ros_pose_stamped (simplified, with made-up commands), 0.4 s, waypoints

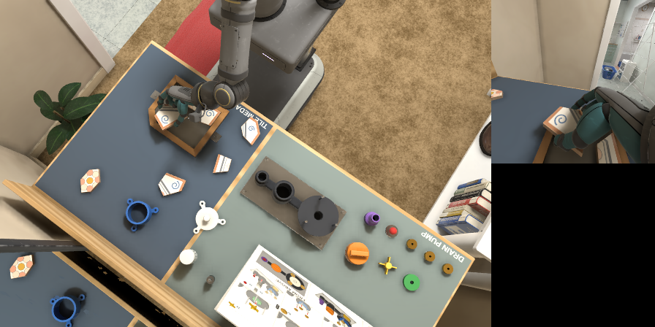R 486 11 62, 61 -14 -78, -22 -98 0, 34, tips 13 7 104, 12 70 105, 5 38 52. Base. Camera 644 366 1075, -16 -12 -98, -58 82 0
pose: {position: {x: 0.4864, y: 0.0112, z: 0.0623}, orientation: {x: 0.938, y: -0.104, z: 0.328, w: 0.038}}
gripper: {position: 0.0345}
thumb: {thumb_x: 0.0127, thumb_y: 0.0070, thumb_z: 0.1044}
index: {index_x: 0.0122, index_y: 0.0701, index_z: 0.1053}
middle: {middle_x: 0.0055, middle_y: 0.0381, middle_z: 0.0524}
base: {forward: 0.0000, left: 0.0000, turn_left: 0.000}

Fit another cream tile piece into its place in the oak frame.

pose: {position: {x: 0.4825, y: 0.0672, z: 0.0541}, orientation: {x: 0.944, y: 0.047, z: 0.327, w: -0.017}}
gripper: {position: 0.0192}
thumb: {thumb_x: 0.0131, thumb_y: 0.0182, thumb_z: 0.1036}
index: {index_x: 0.0131, index_y: 0.0590, index_z: 0.1044}
middle: {middle_x: 0.0055, middle_y: 0.0381, middle_z: 0.0523}
base: {forward: 0.0001, left: 0.0001, turn_left: 0.000}
